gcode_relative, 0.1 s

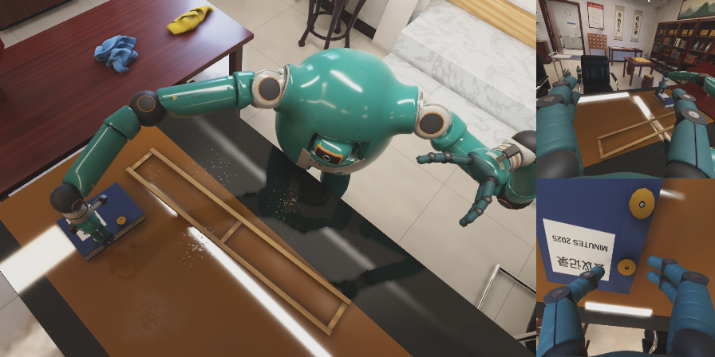R 463 -664 833, 0 -1 -100, 38 92 -1, 59, tips 0 -38 145, 12 38 147, -12 38 147. L 390 172 1281, 58 -81 -7, -81 -58 6, 126, tips 0 75 145, 12 -74 147, -12 -74 147. Base. Camera 808 -193 1904, -51 1 -86, -14 99 9

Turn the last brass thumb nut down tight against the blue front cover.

T1 G91 G1 X-3.9 Y3.6 Z7.2 A-1.1 B1.8 C3.0 S59.8
